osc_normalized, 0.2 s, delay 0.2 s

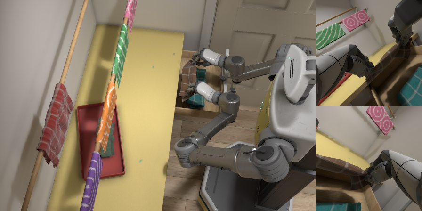R 464 -378 812, 59 -13 -80, 78 -19 60, 0, tips 17 39 136, 27 53 135, 6 57 137, -11 51 131. L 440 -206 814, 58 -18 -80, -76 24 -61, 0, tips 17 -42 136, 27 -54 136, 7 -56 137, -12 -51 131. Base. Camera 344 764 2441, 13 -46 -88, -96 -27 0

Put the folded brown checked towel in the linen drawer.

[0.002, -0.054, -0.019, -0.001, 0.046, -0.001, 1.00, 0.000, 0.000, 0.000, 0.000, 0.000, 0.000, 0.000, 0.000, 0.000, 0.000, 0.000, 0.000, 0.005, -0.050, -0.018, 0.001, 0.053, 0.000, 0.99, 0.000, 0.000, 0.000, 0.000, 0.000, 0.000, 0.000, 0.000, 0.000, 0.000, 0.000, 0.000, 0.000, 0.000, 0.000]
